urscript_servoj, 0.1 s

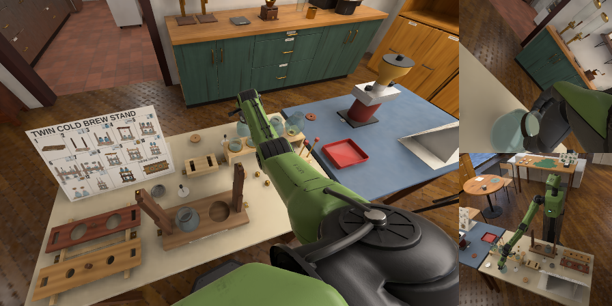R joints 49 17 43 -55 -7, 709 -391 85, -4 -27 -96, 99 -13 0, 40, tips 15 18 124, 24 73 125, 6 73 125, -10 40 62. Torso joints 667. Base. Head -25 52. Camera 118 -32 685, 56 -26 -79, -42 -91 0
servoj([0.8567, 0.3040, 0.7497, -0.9611, -0.1306])
rq_move(149)
set_thumb([0.015, 0.018, 0.124])
set_index([0.024, 0.073, 0.125])
set_middle([0.006, 0.073, 0.125])
set_ring([-0.010, 0.040, 0.062])
set_torso([0.667])
set_base([0.000, 0.000, 0.0000])
set_head([-0.4369, 0.9086])

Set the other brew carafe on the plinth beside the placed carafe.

servoj([0.8564, 0.3042, 0.7515, -0.9620, -0.1309])
rq_move(187)
set_thumb([0.016, 0.037, 0.121])
set_index([0.023, 0.062, 0.123])
set_middle([0.006, 0.063, 0.122])
set_ring([-0.010, 0.040, 0.059])
